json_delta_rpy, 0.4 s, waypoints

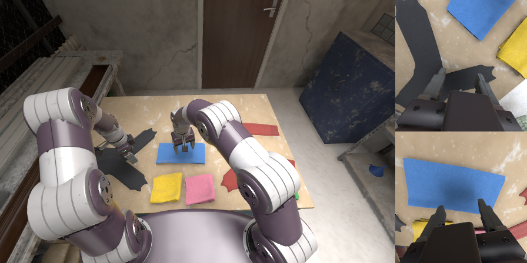R 462 65 898, 0 -1 -100, 35 -94 1, 71. L 411 301 926, 5 -8 -100, -87 -49 0, 64. Base. Head 0 52. Camera 18 2 1599, 62 0 -79, 0 -100 0

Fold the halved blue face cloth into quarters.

{"right": {"position": {"x": 7.4, "y": 15.9, "z": -7.1}, "rotation": {"roll": -0.1, "pitch": 0.5, "yaw": -15.7}}, "left": {"position": {"x": -3.1, "y": 17.0, "z": 6.0}, "rotation": {"roll": -0.2, "pitch": 0.6, "yaw": 6.6}}}
